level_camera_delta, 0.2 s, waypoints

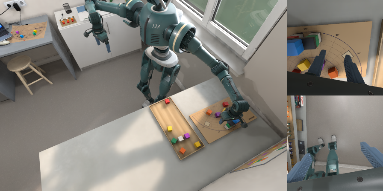R -307 695 880, 0 100 0, -72 0 70, 110. L 496 925 393, 1 100 0, -99 1 -14, 42. Base. Camera 1050, -3 83 55, 100 3 0

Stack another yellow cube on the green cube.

R500500500 L456514469499491501500 B500500500
